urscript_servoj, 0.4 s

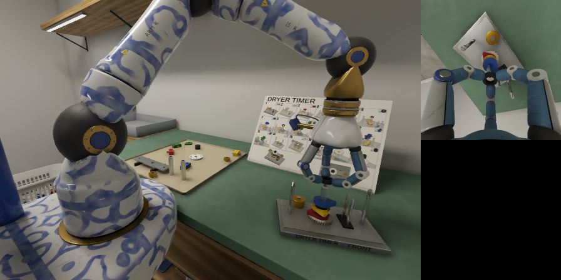R joints 15 34 -48 100 29 59 -23, 361 -355 110, 0 0 -100, 64 -77 0, 22, tips 0 -20 132, 16 9 132, -17 9 132. Torso joints 522. Base. Camera -95 -360 320, 79 54 -29, 57 -82 0
servoj([0.2572, 0.5912, -0.8302, 1.7371, 0.5022, 1.0346, -0.3938])
rq_move(215)
set_thumb([0.000, -0.020, 0.132])
set_index([0.016, 0.009, 0.132])
set_middle([-0.017, 0.009, 0.132])
set_torso([0.522])
set_base([0.000, 0.000, 0.0000])

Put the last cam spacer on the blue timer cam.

servoj([0.2395, 0.6174, -0.8482, 1.7518, 0.5248, 1.0136, -0.4089])
rq_move(220)
set_thumb([0.000, -0.018, 0.131])
set_index([0.015, 0.009, 0.131])
set_middle([-0.015, 0.008, 0.131])
set_base([0.000, 0.000, -0.0001])
